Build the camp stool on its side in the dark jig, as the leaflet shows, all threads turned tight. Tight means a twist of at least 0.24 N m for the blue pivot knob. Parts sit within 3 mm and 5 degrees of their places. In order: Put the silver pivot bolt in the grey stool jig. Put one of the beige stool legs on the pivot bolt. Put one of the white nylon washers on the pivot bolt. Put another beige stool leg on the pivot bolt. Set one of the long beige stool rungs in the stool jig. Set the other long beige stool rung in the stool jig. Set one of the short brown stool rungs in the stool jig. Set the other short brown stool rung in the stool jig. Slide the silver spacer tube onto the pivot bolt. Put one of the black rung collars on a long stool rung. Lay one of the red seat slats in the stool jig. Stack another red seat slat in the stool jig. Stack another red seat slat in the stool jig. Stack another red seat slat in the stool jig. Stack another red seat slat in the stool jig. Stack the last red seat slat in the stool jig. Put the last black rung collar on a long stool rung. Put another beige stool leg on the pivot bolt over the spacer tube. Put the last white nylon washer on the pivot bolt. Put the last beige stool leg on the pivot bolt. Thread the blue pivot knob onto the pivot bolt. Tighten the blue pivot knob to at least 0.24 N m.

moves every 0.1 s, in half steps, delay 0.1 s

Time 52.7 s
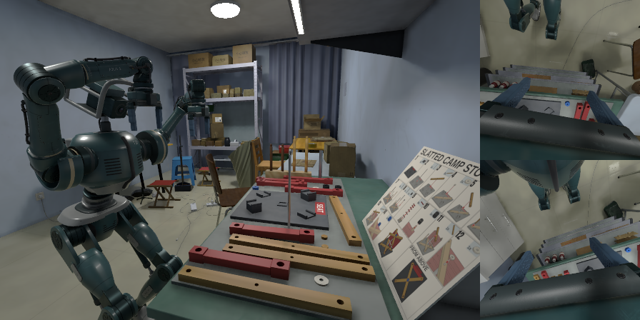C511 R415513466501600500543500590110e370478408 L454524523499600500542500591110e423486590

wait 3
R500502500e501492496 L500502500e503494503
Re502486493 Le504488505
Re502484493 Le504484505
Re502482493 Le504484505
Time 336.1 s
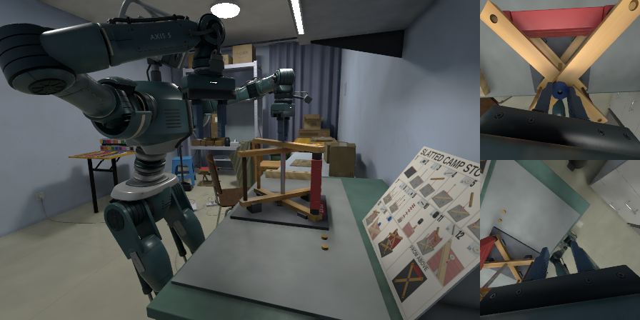C511 R484513382500600499415499448043e422478345 L540527464499600500436499423028e520472536

L500498500498616499500
L499498498498614499500
L499498498498616499500
L499498498498616499500
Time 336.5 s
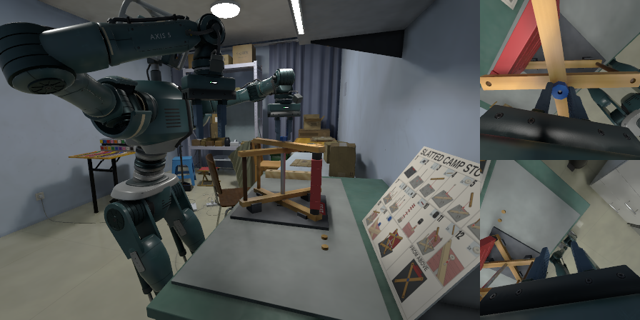C511 R484513382500600499415499448043e421478345 L540527464499600500400499496028e521475537

L500498500498614501500
L500498500498614501500e501506502
L499498498498614501500
L499498498498616501500
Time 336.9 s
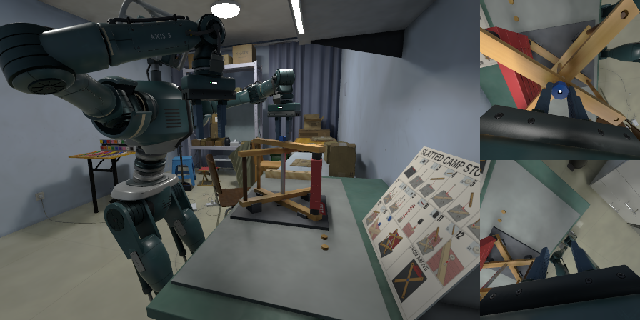C511 R484513382500600499415499448043e421478345 L540527464499600500430499571028e522477536

L499498498498616501500
L500498500498614501500
L500498500498614501500
L500498500498614501500e501502502
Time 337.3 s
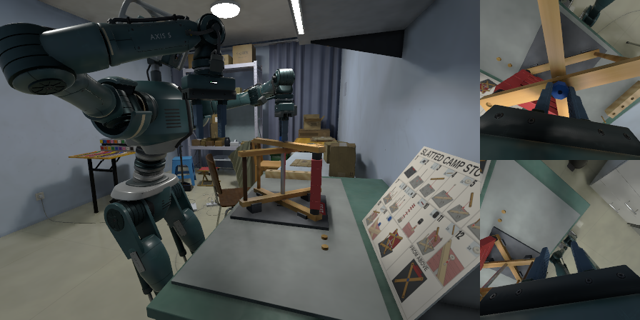C511 R484513382500600499415499448043e421478345 L540527464499600500505500600028e522480536

L498498501500616500500
L498498501500606500500
L500498500500590500500
L500498500500562500500
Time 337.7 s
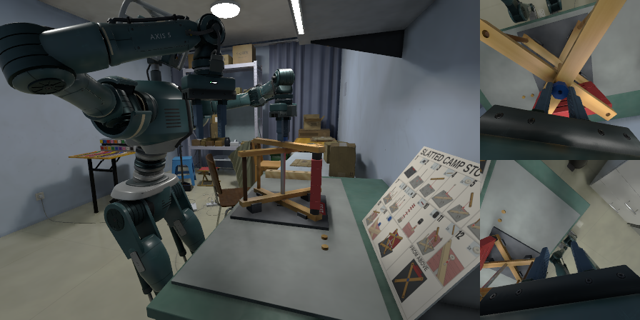C511 R484513382500600499415499448043e421478345 L540527464499600500575501566028e522481536

L500498500500530500500
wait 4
L500496500
hold
hold
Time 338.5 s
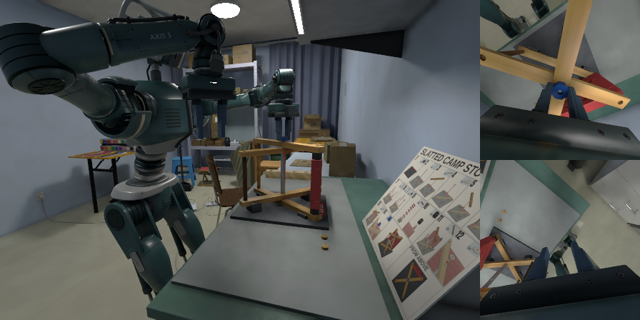C511 R484513382500600499415499448043e421478345 L540527464499600500587501549028e523482536

L498496501500500500510
L498498501500496500500
L500498500500472500500
L500500500500444500500
L500500500501416502500
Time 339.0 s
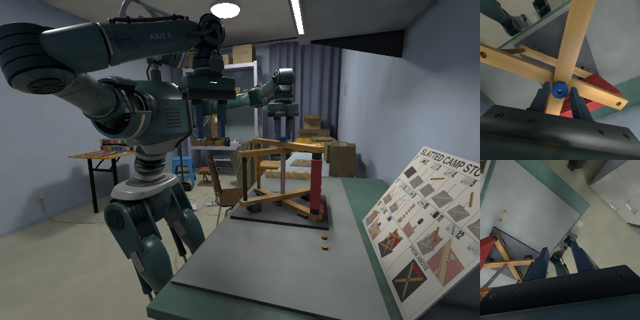C511 R484513382500600499415499448043e421478345 L540526464499600499583501556038e523481536

L500502500501396502500
L500502500500388500500e498488501
L500500500500386500500
L500498500500386500500
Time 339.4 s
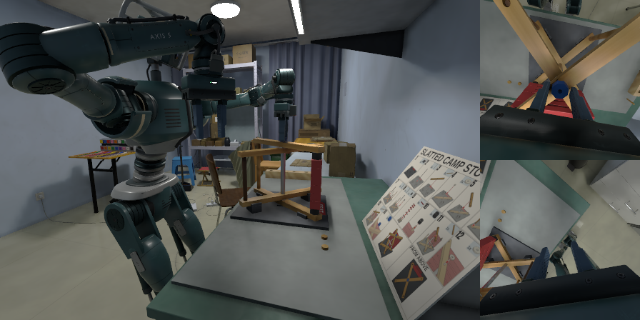C511 R484513382500600499415499448043e421478345 L540527464499600499527501596038e522480536

L500500500500386500500
L500500500500386500500
L500500500501386502500e496486501
L500500500501386502500
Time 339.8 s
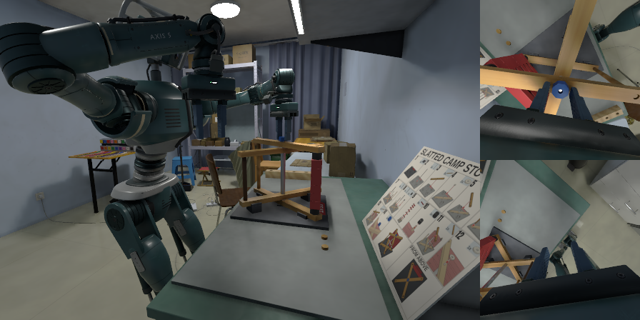C511 R484513382500600499415499448043e421478345 L540526464500600500447500585038e522478537

L500500500500386500500
L500500500500386500500
L500500500500386500500
L500500500500386500500
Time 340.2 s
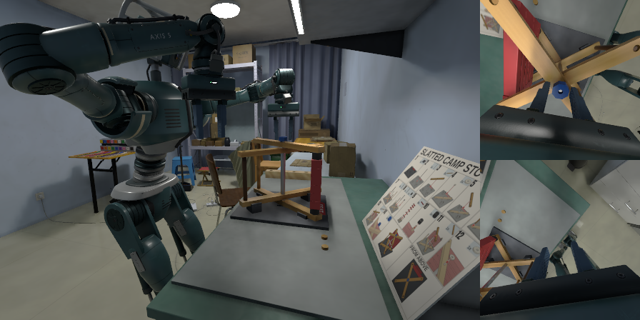C511 R484513382500600499415499448043e421478345 L540527464499600500402499518038e521476537

L500500500500386500500e496482499
L500500500500384500500
L498500501500386500500
L498500501500388500500
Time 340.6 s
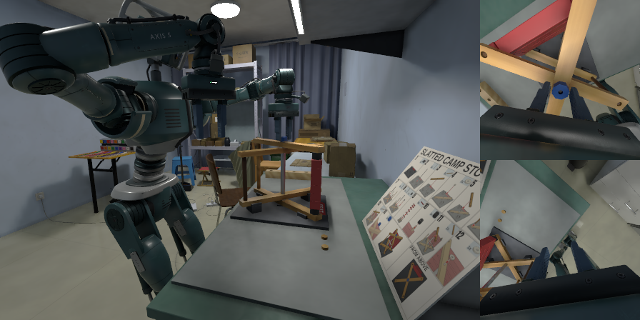C511 R484513382500600499415499448043e421478345 L540527464499600500421499439038e521473537

L500500500501386502500
L500500500501386502500
L499498498500386500500
L499500498500386500500e493480498
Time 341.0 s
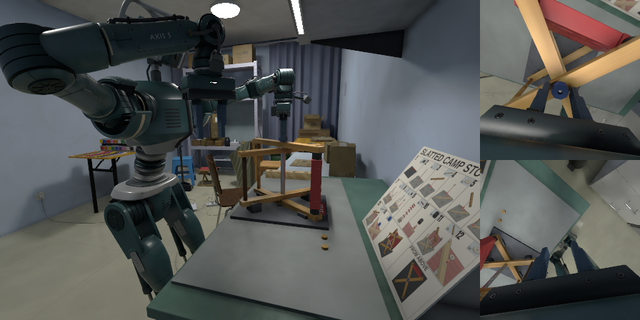C511 R484513382500600499415499448043e421478345 L540527464499600500492500400038e520471536

L500500500500384500500
L501500502500386500500
L500500500501390502500
L500500500501404502500
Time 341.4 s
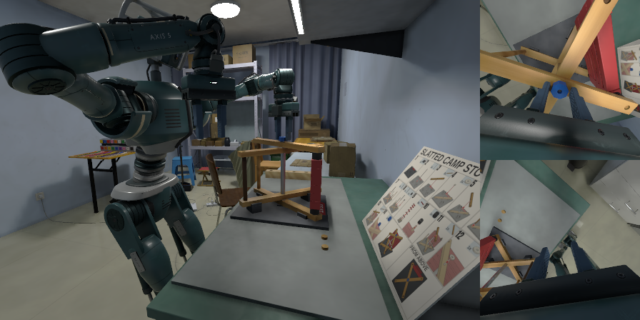C511 R484513382500600499415499448043e421478345 L540527464499600499568500427038e519467536

L500500500500426500500
L500500500500458500500
hold
hold
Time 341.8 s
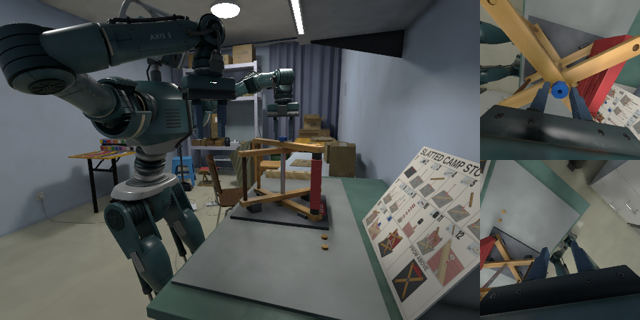C511 R484513382500600499415499448043e422478345 L540526464499600499596501473038e518465536

L500500500500500500461
hold
hold
hold
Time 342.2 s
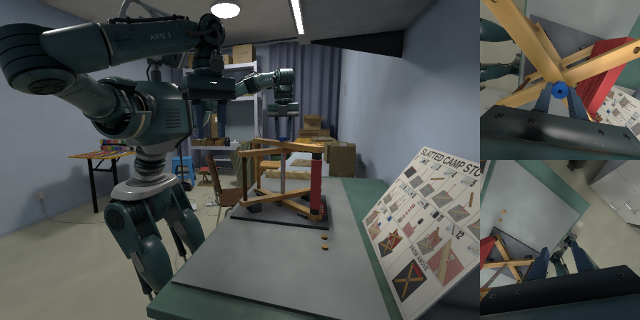C511 R484513382500600499415499448043e422478345 L540527464499600499596501474029e518465536

L500500500500506500500
L500500500500528500500
L500500500500556500500
L500500500500584500500
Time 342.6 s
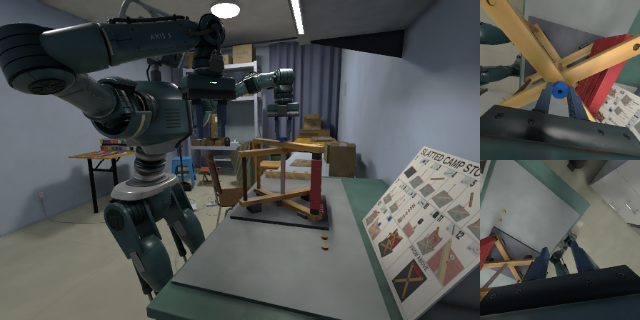C511 R484513382500600499415499448043e422478345 L540527464499600499594501466028e518465536

L500500500500602500500e504510501
L500500500499612498500
L500500500499616498500
L502500499499614498500
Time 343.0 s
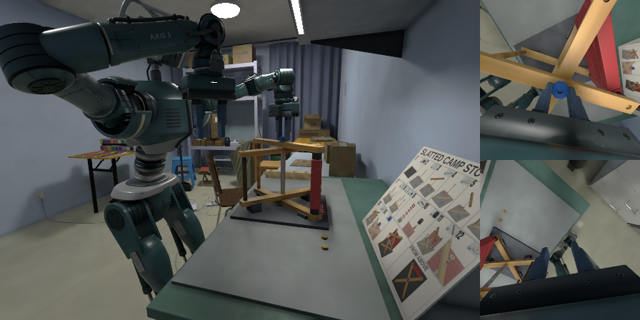C511 R484513382500600499415499448043e421478345 L540527464499600500550500414028e519468536

L502500499499614498500
L502500499499614498500
L502498499498616499500
L502498499498616499500e501508504
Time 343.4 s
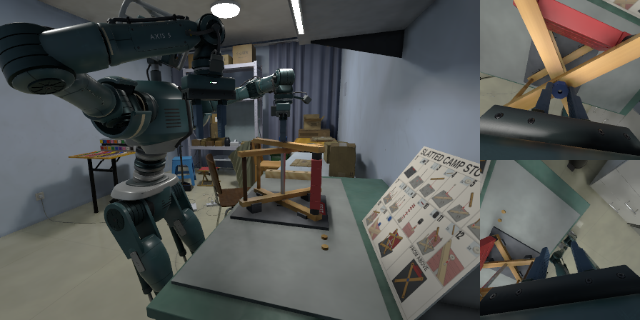C511 R484513382500600499415499448043e421478345 L540527464499600500470500405028e520472536

L500498500498614499500
L499498498498614499500
L499498498498616499500
L499498498498616499500
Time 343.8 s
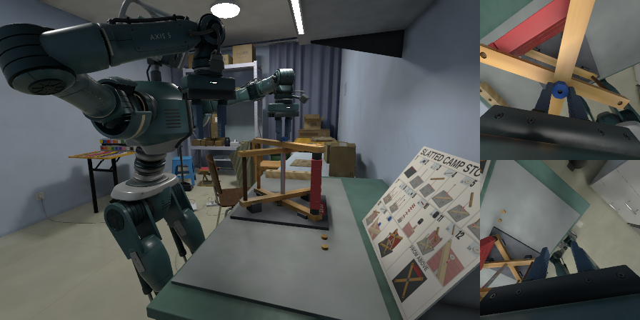C511 R484513382500600499415499448043e422478345 L540527464499600500409499458028e521474536

L499498498498616501500
L500498500498614501500e502508501
L500498500498614501500
L499498498498614501500
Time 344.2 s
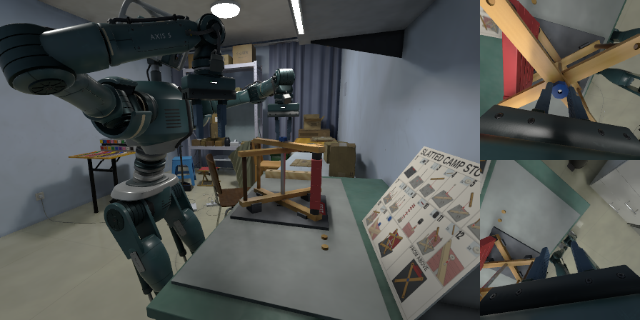C511 R484513382500600499415499448043e422478345 L540527464499600501408499539028e522477536

L499498498498614501500
L499498498498614501500
L500498500498614501500e501504502
L500498500498614501500
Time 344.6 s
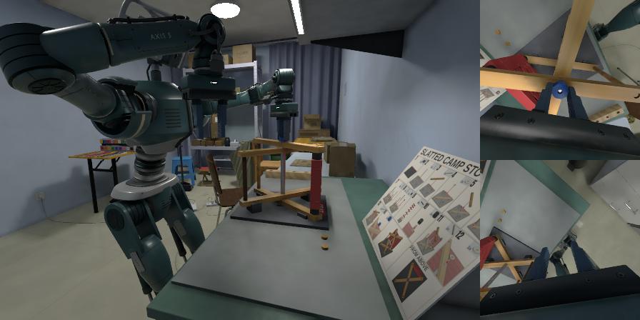C511 R484513382500600499415499448043e421478345 L540527464500600500467500594028e522479536

L498498501498614501500
L498498501500616500500
L500498500500612500500
L500498500500596500500
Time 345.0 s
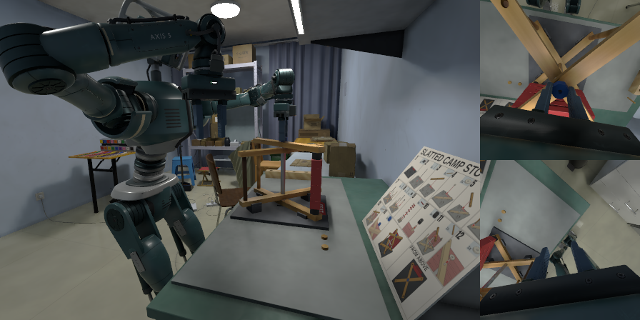C511 R484513382500600499415499448043e421478345 L540527464500600500547501588028e522481536

L500498500500574500500
L500498500500542500500
L500498500500516500500
hold
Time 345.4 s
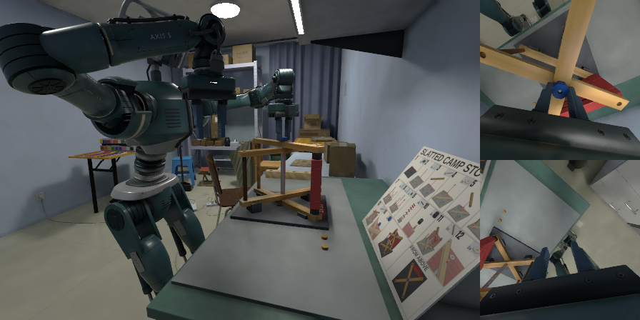C511 R484513382500600499415499448043e421478345 L540527464499600499586501551028e523482536

hold
L500498500500500500510
L500500500500496500500
L498500501500472500500e499492502
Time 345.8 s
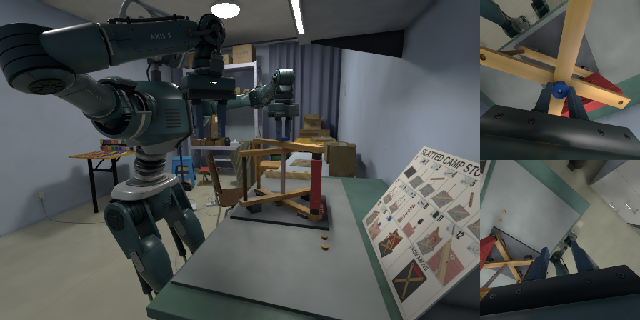C511 R484513382500600499415499448043e421478345 L540527464499600499587501550033e523482536

L498502501500444500500
L500500500501416502500
L500502500501398502500
L500500500500388500500
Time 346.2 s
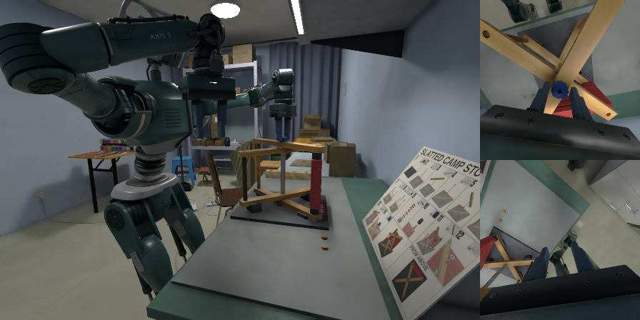C511 R484513382500600499415499448043e421478345 L540527464499600499563501578038e522481537

L500500500500386500500
L500500500501386502500e498486499
L500500500501386502500
L500500500500386500500
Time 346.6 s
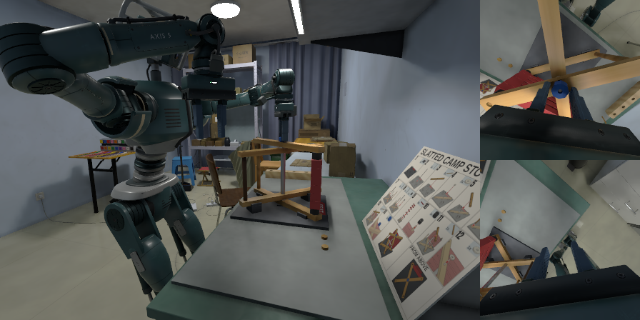C511 R484513382500600499415499448043e421478345 L540527464499600500486500599038e522479537

L500500500500386500500
L500500500500386500500
L500500500500386500500
L500500500500386500500e496484501
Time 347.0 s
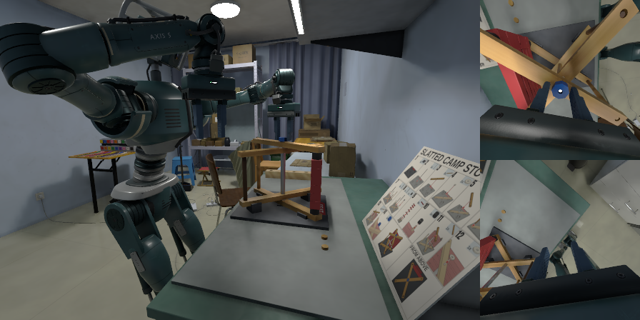C511 R484513382500600499415499448043e421478345 L540527464499600499417500556038e522478537

L500500500501386502500
L500498500501386502500
L500500500500384500500
L500500500500384500500
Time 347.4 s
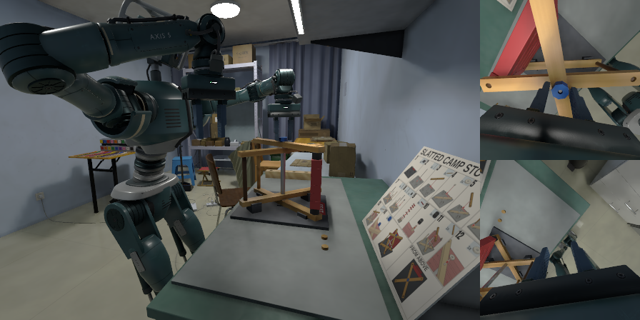C511 R484513382500600499415499448043e421478345 L540527464499600500403499477038e521475537

L500500500500386500500
L500500500500386500500e495482497
L500500500500386500500
L500500500501386502500
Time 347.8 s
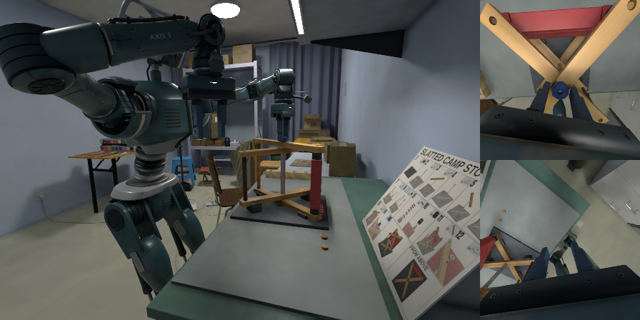C511 R484513382500600499415499448043e421478345 L540527464499600499452499412038e520472537

L500500500501386502500
L500500500500386500500
L500500500500386500500
L500498500500386500500
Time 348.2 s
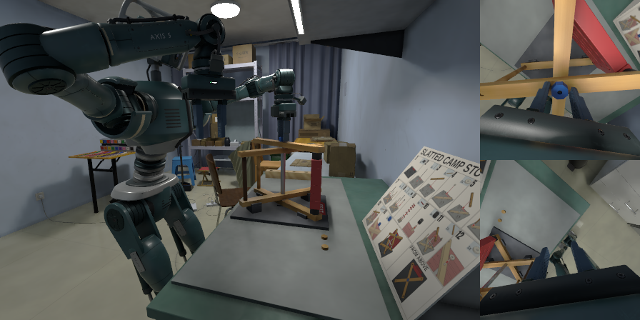C511 R484513382500600499415499448043e422478345 L540527464499600499533500406038e519470537

L500500500501388502500e493478496
L498500501501404502500
L500500500500426500500
L500500500500458500500
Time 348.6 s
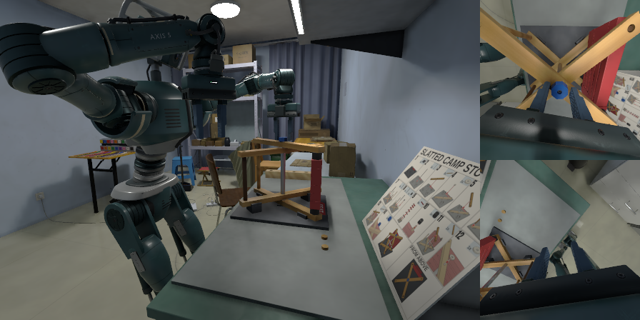C511 R484513382500600499415499448043e422478345 L540527464499600499590501456038e518466536

hold
hold
L500500500500500500461
hold
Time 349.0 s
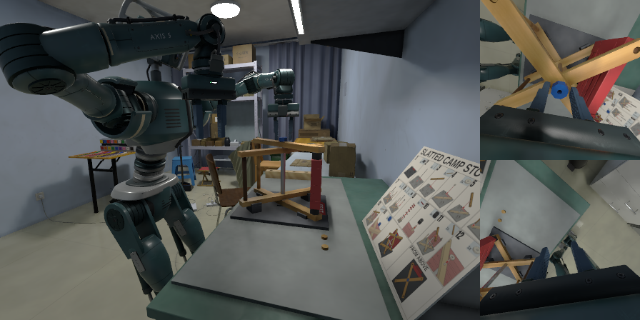C511 R484513382500600499415499448043e422478345 L540527464499600499596501474038e518465536

hold
hold
L500500500500506500500
L500500500500528500500
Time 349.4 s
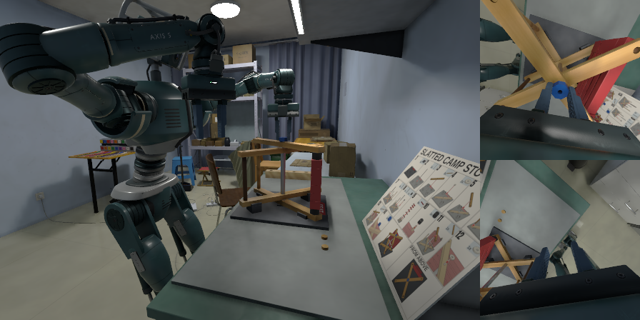C511 R484513382500600499415499448043e421478345 L540527464499600499596501474029e518465536

L500500500500556500500
L500500500500584500500
L500500500500602500500
L500500500500612500500
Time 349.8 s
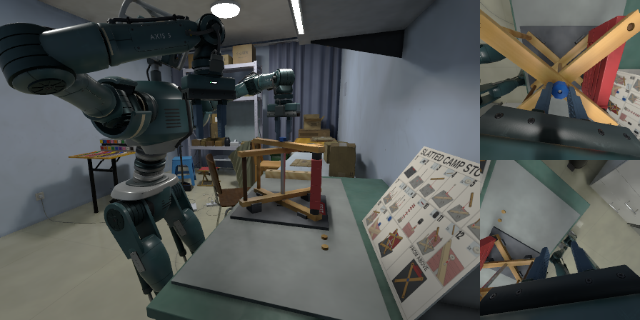C511 R484513382500600499415499448043e421478345 L540527464499600499580500440028e519467536

L500500500499616498500
L500500500499616498500
L502500499499614498500e502508501
L502500499499612498500
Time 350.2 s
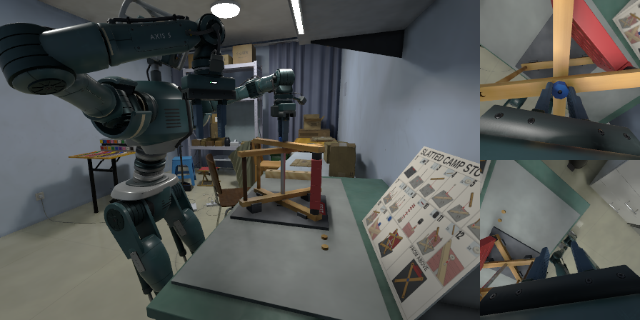C511 R484513382500600499415499448043e421478345 L540527464499600500510500401028e520471537

L500500500499614498500
L500500500499614498500
L502500499498616499500
L502500499498616499500
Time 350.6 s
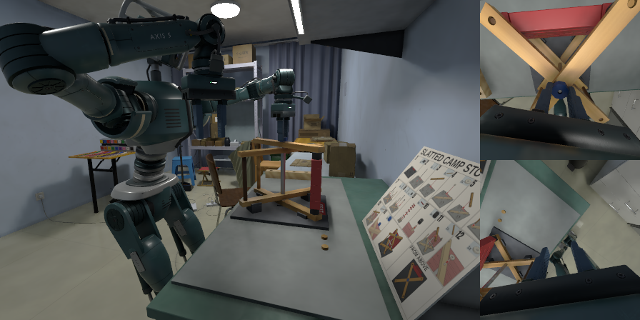C511 R484513382500600499415499448043e421478345 L540527464499600500434499425028e521473536

L502500499498614499500
L499500498498614499500e501506504
L499498498498614499500
L499498498498616499500
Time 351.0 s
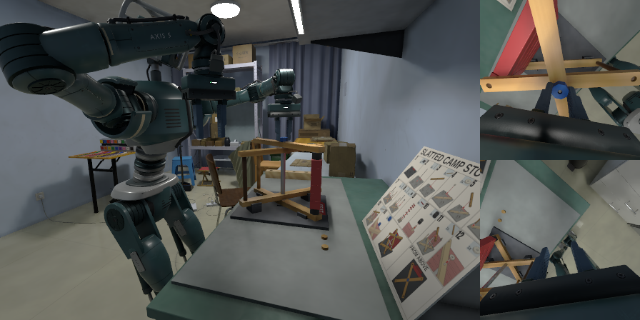C511 R484513382500600499415499448043e421478345 L540527464499600500400499498028e521476536

L499498498498614501500
L500498500498614501500
L500498500498614501500
L500498500498614501500e501504502
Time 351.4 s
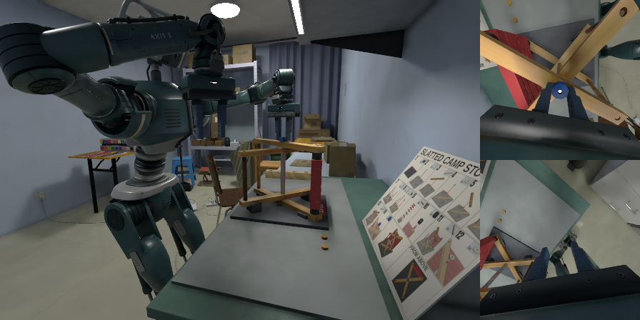C511 R484513382500600499415499448043e421478345 L540527464499600500432499573028e522478536

L499498498498616501500
L499498498498614501500
L499498498498614501500
L500498500498614501500
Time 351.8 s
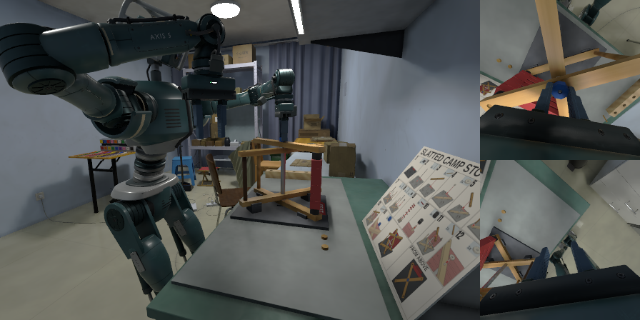C511 R484513382500600499415499448043e421478345 L540527464499600500508500600028e522480536

L500498500498612501500
L498498501500596500500
L498498499500574500500
L500498500500542500500
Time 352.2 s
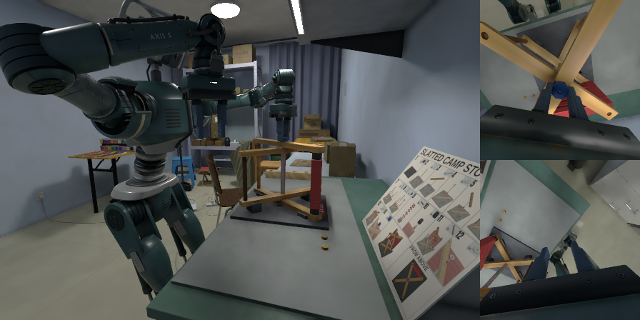C511 R484513382500600499415499448043e421478345 L540527464499600500576501565028e523482536

L500498500
hold
hold
L500498500500500500510
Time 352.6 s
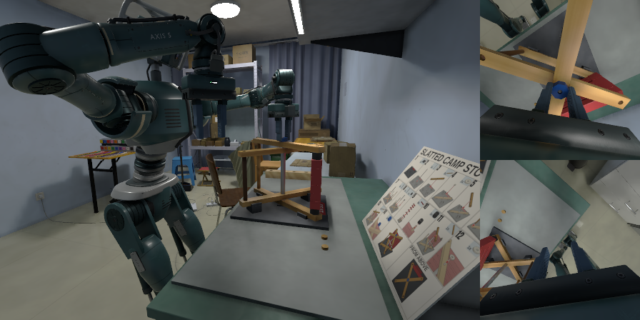C511 R484513382500600499415499448043e421478345 L540527464499600500587501550028e523483536

L500500500500496500500e499494502
L500500500500472500500e499494502
L500502500501444502500
L500502500501416502500
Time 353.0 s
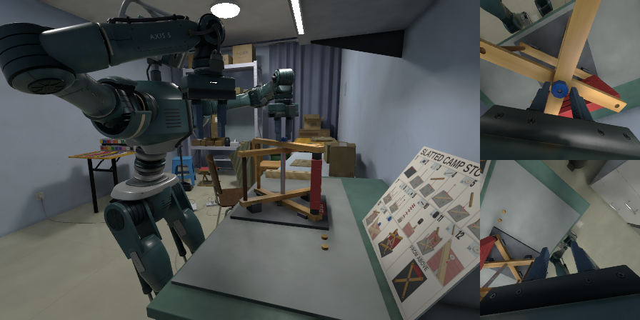C511 R484513382500600499415499448043e421478345 L540527464499600500579501561038e523482536

L500502500500396500500
L500500500500388500500e498488501
L500500500500386500500
L500498500500386500500
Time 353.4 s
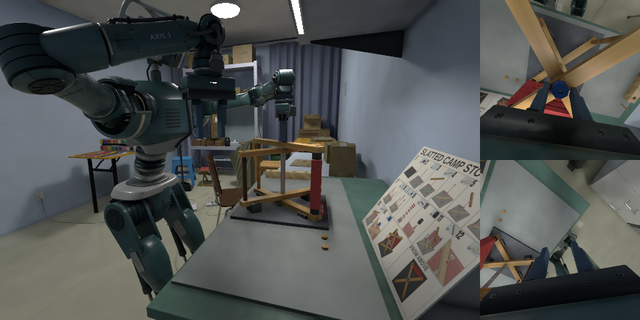C511 R484513382500600499415499448043e421478345 L540527464499600500517500599038e522481536

L500500500500386500500
L500500500500386500500
L500500500500386500500e498486499
L500500500500386500500
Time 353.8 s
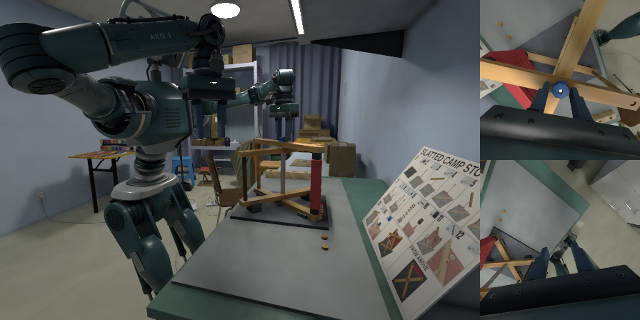C511 R484513382500600499415499448043e421478345 L540527464499600500438500579038e522479536

L498500501500386500500
L500500500498386501500
L500500500498384501500
L500500500501386502500
